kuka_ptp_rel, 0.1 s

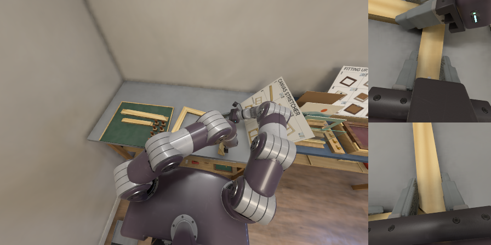R joints 18 58 26 58 -121 -63 -137, 562 -175 24, 16 75 -64, 98 -21 0, 40. L joints -56 52 20 82 74 -31 -36, 463 -205 24, 70 -14 -70, -19 -98 0, 40. Torso joints 731. Base. Camera 13 8 735, 55 9 -83, 15 -99 0

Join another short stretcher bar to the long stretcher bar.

R: GRIP(29.4)
L: PTP_REL {A1 0.13, A2 0.22, A3 -0.19, A4 -0.22, A5 0.17, A6 0.11, A7 -0.33}
L: GRIP(29.6)
